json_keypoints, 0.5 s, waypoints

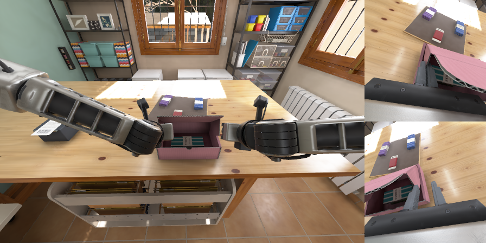R 453 -168 149, 77 1 -63, -4 -100 -7, 30. L 478 84 131, 79 2 -62, 6 -100 4, 2. Base. Head 0 38. Camera 126 0 448, 79 0 -62, 0 -100 0
{"right": {"points": [359.7, -169.0, 225.5, 453.6, -142.7, 151.3, 451.4, -192.4, 147.7]}, "left": {"points": [383.6, 82.6, 205.2, 478.4, 73.5, 131.4, 477.2, 95.4, 130.4]}, "base": [0.0, 0.0, 0.000], "head": [0.000, 0.664]}

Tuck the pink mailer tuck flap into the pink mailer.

{"right": {"points": [382.3, -223.8, 249.1, 452.9, -164.0, 168.7, 449.1, -209.0, 147.4]}, "left": {"points": [383.1, 82.1, 204.3, 478.2, 73.8, 130.9, 477.1, 93.8, 130.0]}, "base": [0.1, 0.0, 0.000]}
